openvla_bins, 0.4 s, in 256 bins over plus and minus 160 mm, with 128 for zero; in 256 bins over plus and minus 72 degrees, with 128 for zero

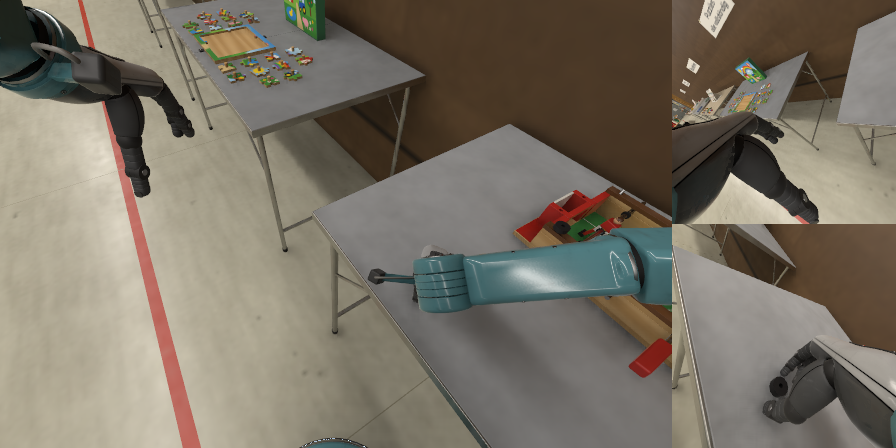R 170 120 601, 0 63 78, 45 -69 56, 28, tips 15 17 124, 15 76 125, 7 44 75. L -214 -87 377, 0 65 76, -8 76 -65, 96, tips 15 12 123, 21 -106 124, 4 -106 125. Base. Camera 556, 0 -63 -77

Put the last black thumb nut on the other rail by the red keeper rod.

128 128 128 128 128 128 47 128 134 128 128 122 128 128 128 128 128 128 128 128 128 128 255 128 128 128 128 128 128 128 128 128 128 128 128
